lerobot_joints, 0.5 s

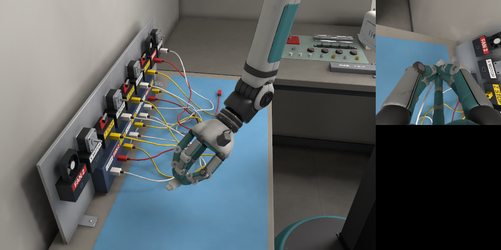R joints -6 55 114 -26 -44 104, 663 139 128, 71 38 -59, 39 -91 -11, 7, tips 0 -12 145, 10 -3 144, 7 9 145, -6 10 145, -11 -4 145. Torso joints 896. Camera 723 708 688, -10 -80 -59, -99 14 -1
{"j1.pos": -5.8, "j2.pos": 55.5, "j3.pos": 114.0, "j4.pos": -25.9, "j5.pos": -44.2, "j6.pos": 103.5, "grip.pos": 5, "thumb_x.pos": 0.0, "thumb_y.pos": -11.7, "thumb_z.pos": 145.2, "index_x.pos": 10.0, "index_y.pos": -3.3, "index_z.pos": 144.4, "middle_x.pos": 6.8, "middle_y.pos": 9.4, "middle_z.pos": 144.5, "ring_x.pos": -6.3, "ring_y.pos": 10.1, "ring_z.pos": 145.0, "little_x.pos": -10.7, "little_y.pos": -4.2, "little_z.pos": 145.2, "t1.pos": 895.8}

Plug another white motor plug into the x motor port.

{"j1.pos": -14.2, "j2.pos": 56.0, "j3.pos": 106.9, "j4.pos": 19.8, "j5.pos": -37.9, "j6.pos": 91.2, "grip.pos": 0, "thumb_x.pos": 0.0, "thumb_y.pos": -8.7, "thumb_z.pos": 143.7, "index_x.pos": 6.4, "index_y.pos": -1.6, "index_z.pos": 142.5, "middle_x.pos": 4.3, "middle_y.pos": 5.9, "middle_z.pos": 142.4, "ring_x.pos": -4.2, "ring_y.pos": 5.4, "ring_z.pos": 142.8, "little_x.pos": -6.0, "little_y.pos": -1.8, "little_z.pos": 142.9, "t1.pos": 895.8}
